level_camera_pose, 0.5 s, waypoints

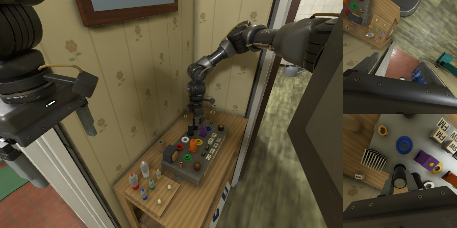R 101 574 728, 0 100 0, 21 0 -98, 29. L -202 218 205, 0 100 0, -28 0 -96, 110. Base. Camera 671, -3 58 82, 100 6 0
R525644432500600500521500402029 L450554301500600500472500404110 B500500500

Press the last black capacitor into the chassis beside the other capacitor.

R525649432500600500521500402000
